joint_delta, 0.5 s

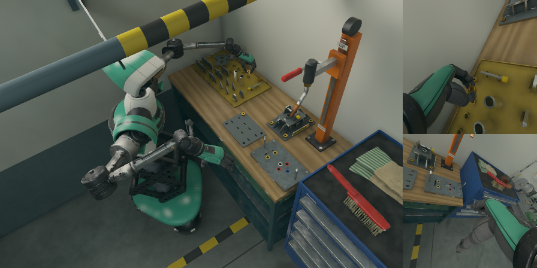R joints 53 113 -21 128 100 -64 30, 420 -355 278, 0 0 -100, 100 0 0, 96, tips 15 -12 123, 21 106 124, 4 106 125, -13 107 122, -28 104 102. L joints 90 70 -80 77 86 -51 0, 623 455 98, 1 1 -100, -99 11 -1, 13, tips 15 -32 124, 24 -60 125, 6 -61 125, -10 -42 57, -21 -40 52. Torso joints 191. Base. Camera 503 -985 1217, -12 64 -76, 99 1 -15

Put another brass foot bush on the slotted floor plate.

R501501499500500501500500 L527458474633362476714487t502480493i498510496m500510495r500499499l500500499 B500500500
